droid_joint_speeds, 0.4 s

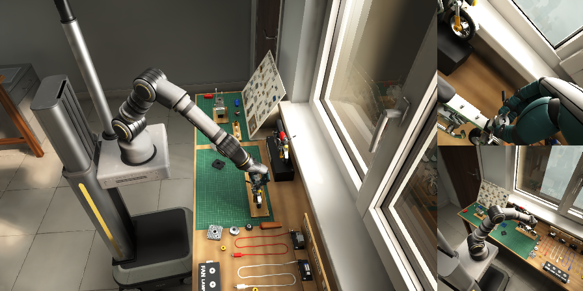R joints 39 29 2 100 35 19 -51, 498 -270 140, -1 0 -100, 96 -28 -1, 11, tips 11 27 104, 20 50 105, 6 50 105. Torso joints 526. Base. Camera 264 -956 998, 10 72 -68, 98 -19 -5

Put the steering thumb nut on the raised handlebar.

[-1.81, 0.43, -1.85, -0.02, -0.38, 0.15, 2.31, 1.00, 0.000, 0.000, 0.000, 0.000, 0.000, 0.000, 0.000, 0.000, 0.000, 0.000, 0.000, 0.000, 0.000]
